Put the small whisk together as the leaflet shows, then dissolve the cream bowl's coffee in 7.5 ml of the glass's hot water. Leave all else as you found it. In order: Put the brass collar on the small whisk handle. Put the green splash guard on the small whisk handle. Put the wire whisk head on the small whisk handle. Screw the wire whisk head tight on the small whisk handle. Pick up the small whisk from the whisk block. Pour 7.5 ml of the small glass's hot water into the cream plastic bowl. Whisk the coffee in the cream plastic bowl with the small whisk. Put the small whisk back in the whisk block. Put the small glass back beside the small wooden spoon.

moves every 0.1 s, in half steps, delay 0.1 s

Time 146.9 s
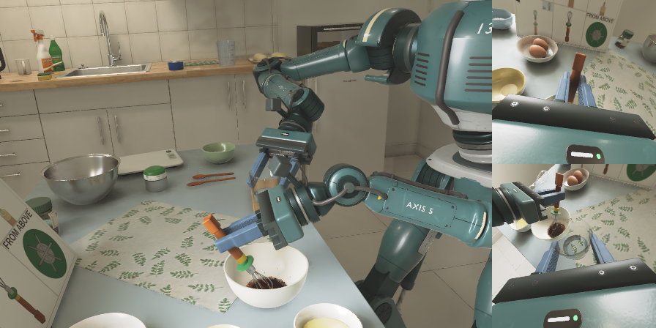C520 R508580433455557432416500555057e517541544 L489584393408539494494500600016e612582387

L489498545
L463500516e468484512
L461500471
L501500460
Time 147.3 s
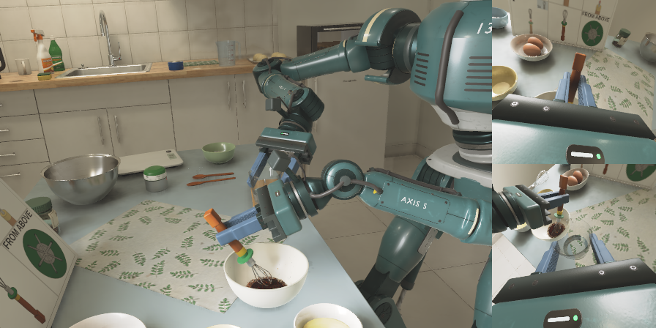C520 R508580434455557432416500555057e517541544 L484584396408539494494500600016e607580389

L541500475
L538500516
L507498546
L471498529
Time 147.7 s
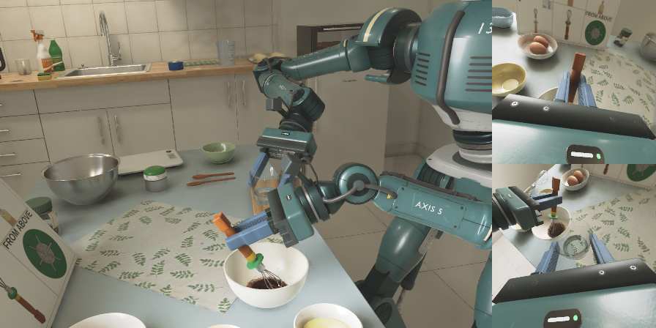C520 R508580434455557432416500555057e517541544 L490584397408539494494500600016e611583389

L453500490
L486500464
L529500461
L539498500
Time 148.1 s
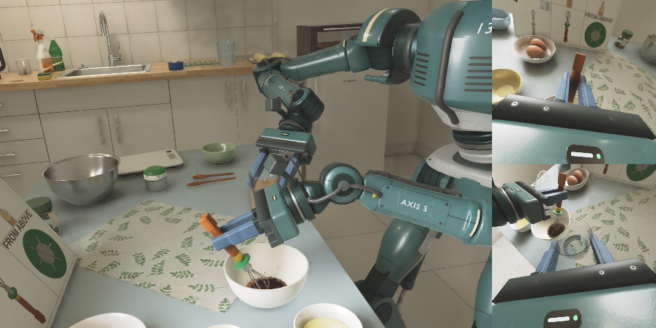C520 R508580434455557431416500555057e517541544 L487584392408539494494500600016e610581387

L524498540
L484500538
L453500509
L473500472
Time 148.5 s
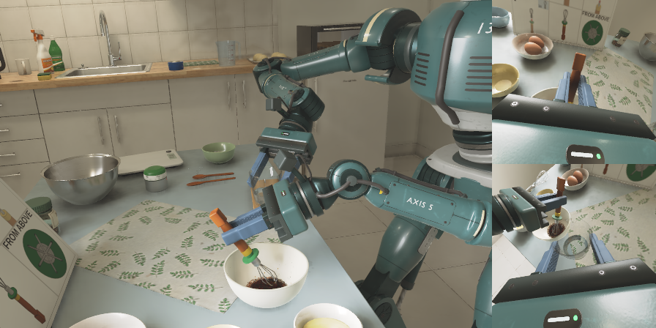C520 R508580434455557432416500555057e517541544 L485584398408539494494500600016e607581391

L513500453
L538498483
L539500529
L499500540
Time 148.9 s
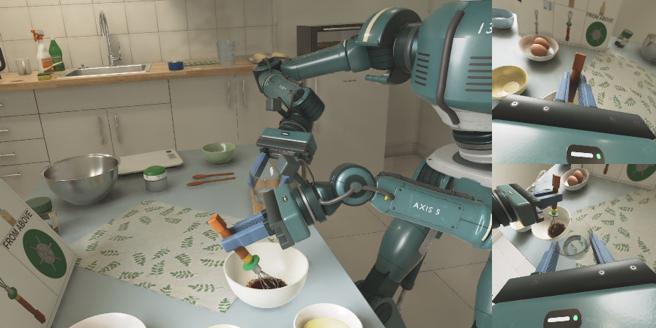C520 R508580434455557432416500555057e517541544 L491584395408539494494500600016e613583388

L459500528
L473500501e478484500
L507500478
L515498478
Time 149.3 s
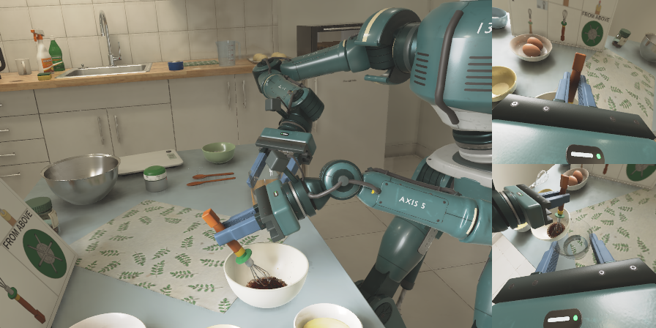C520 R508580434455557431416500555057e517541544 L487584396408539494494500600016e609581389

hold
L499500502
hold
hold
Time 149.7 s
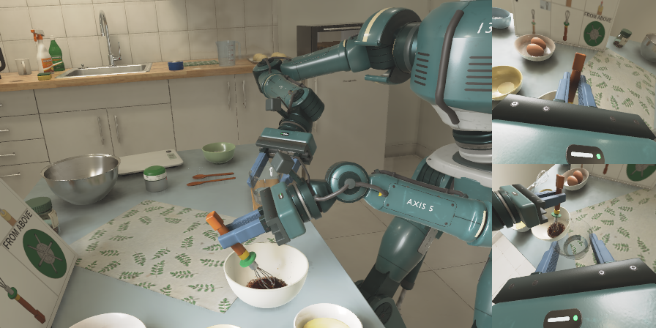C520 R508580434455557432416500555057e517541544 L487584396408539494494500600016e610581388

hold
hold
hold
hold
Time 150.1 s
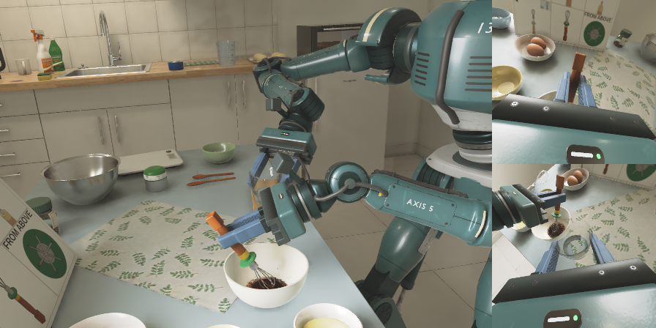C520 R508580434455557432416500555057e517541544 L487584396408539494494500600016e610581388

hold
hold
L488500514
L483502525
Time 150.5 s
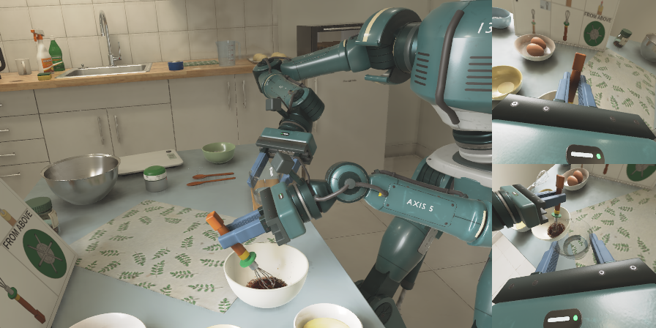C520 R508580434455557432416500555057e517541544 L486584397408539494494500600016e609581389

L513502513
L544500491
L526500465
L485500454
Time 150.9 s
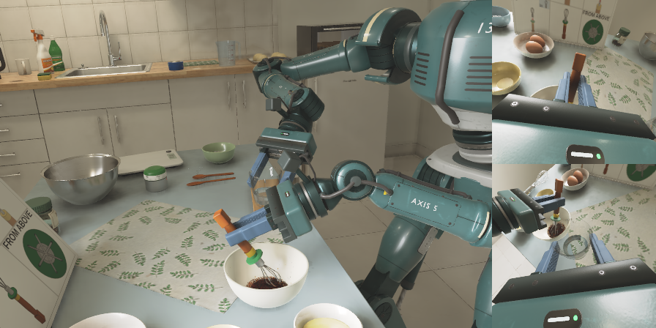C520 R508580434455557432416500555057e517541544 L491584395408539494494500600016e613583388

L460500485
L460498526
L495498543
L535498534
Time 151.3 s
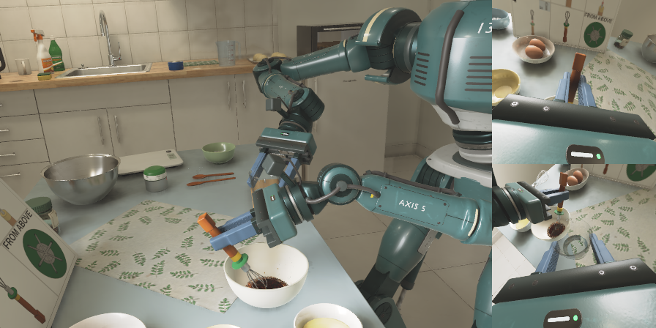C520 R508580434455557432416500555057e517541544 L485584397408539494494500600016e607581390

L543500493
L524500458
L483502462
L453500487
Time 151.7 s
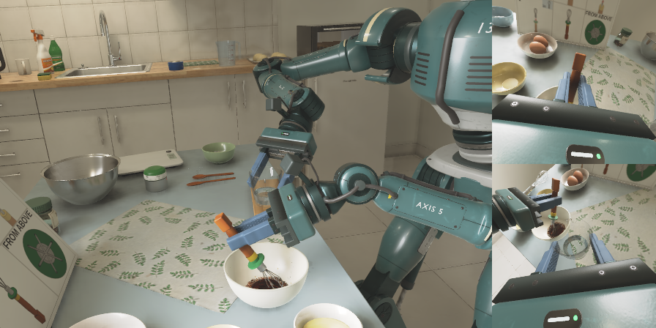C520 R508580433455557432416500555057e517541544 L488584393408539494494500600016e611582387

L468498526
L502498547
L534498525
L547500488
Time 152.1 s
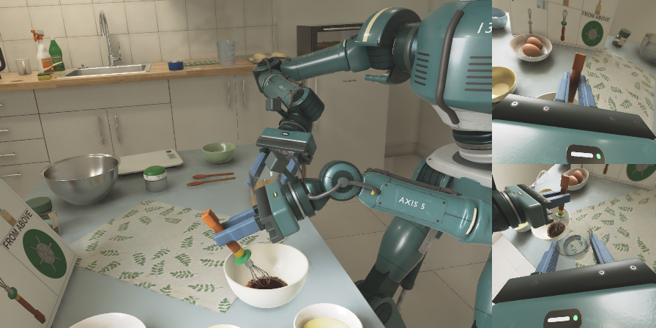C520 R508580434455557431416500555057e517541544 L488584399408539494494500600016e610583391

L514502461
L475502459
L457498495
L466498535
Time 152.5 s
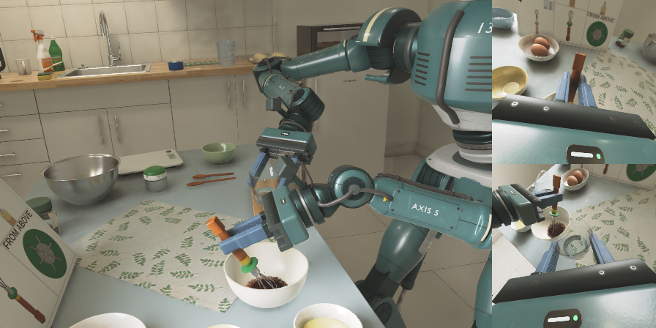C520 R508580434455557432416500555057e517541544 L485584393408539495494499600016e608580388

L506498541e500510517
L542498524
L540500484
L511500455
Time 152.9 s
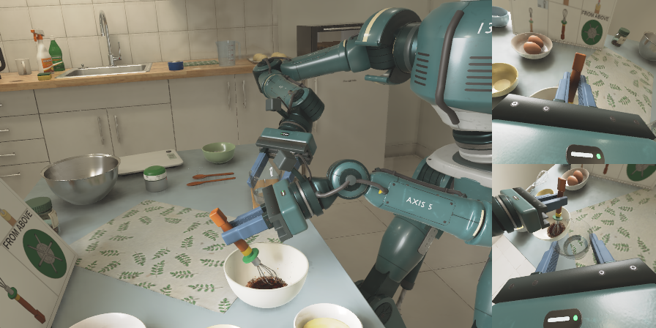C520 R508580434455557432416500555057e517541544 L490584397408539494493500600016e612583389

L474502468
L452500499
L475498534
L515498546
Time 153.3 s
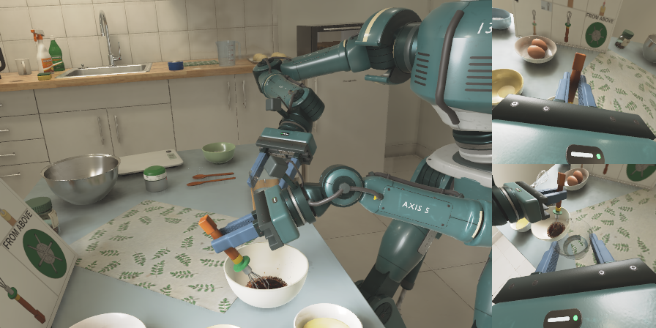C520 R508580434455557432416500555057e517541544 L484584396408539494494500600016e607580390

L540500515
L540500476
L504502459
L465500466
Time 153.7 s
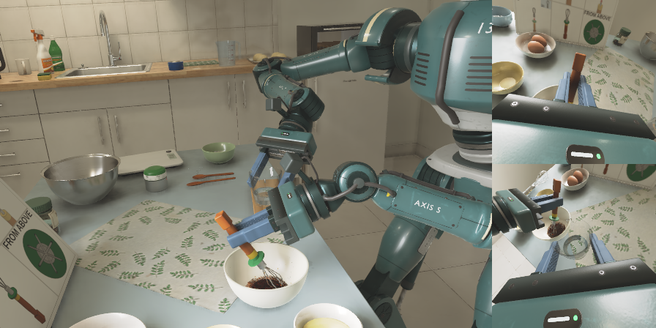C520 R508580433455557432416500555057e517541544 L490584394408539494494500600016e612583387

L458498505
L478498543
L517498538
L547500513
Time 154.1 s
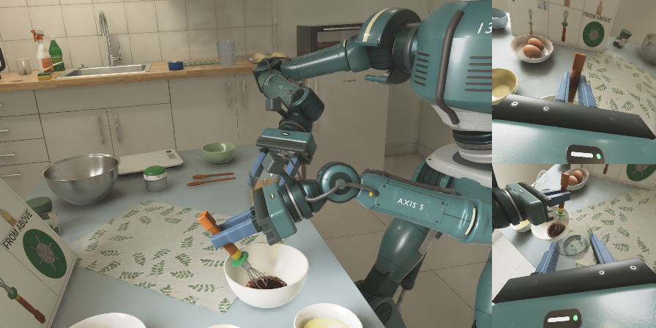C520 R508580434455557432416500555057e517541544 L486584399408539494494500600016e608582391

L532502474
L499500451
L466498475
L455500513
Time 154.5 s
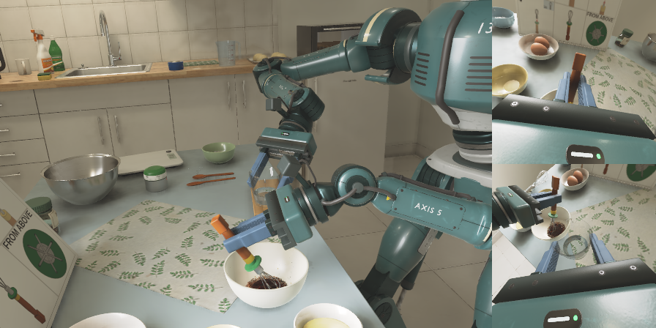C520 R508580433455557432416500555057e517541544 L487584392408539495494500600016e610581387

L485500540
L524498543
L543498505e535516488
L536500469
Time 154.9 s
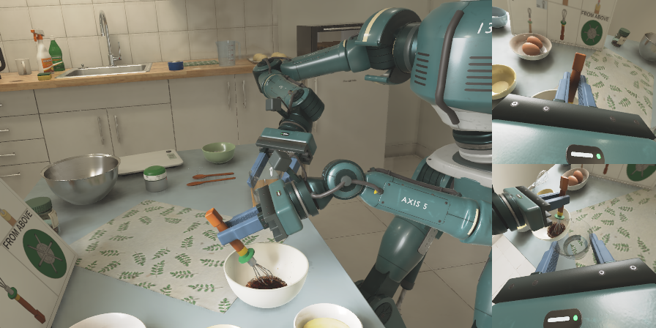C520 R508580434455557431416500555057e517541544 L489584398408539494493500600016e611583390

L505502475
L475500498
L476498508
hold
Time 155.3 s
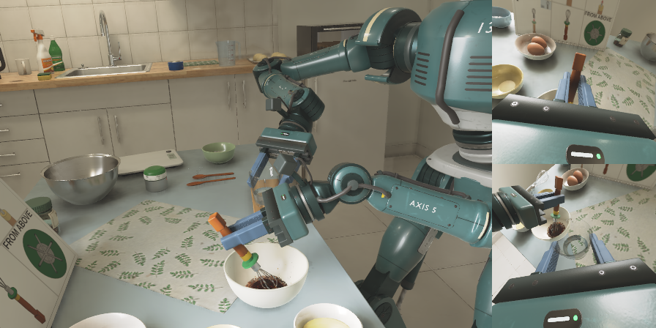C520 R508580434455557432416500555057e517541544 L487584396408539494494500600016e610581389

hold
hold
hold
hold
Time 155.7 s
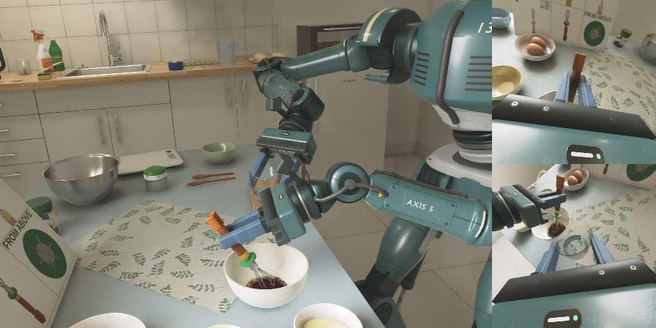C520 R508580434455557432416500555057e517541544 L487584396408539494494500600016e610582389

hold
L482500505
L469500503
L497500483
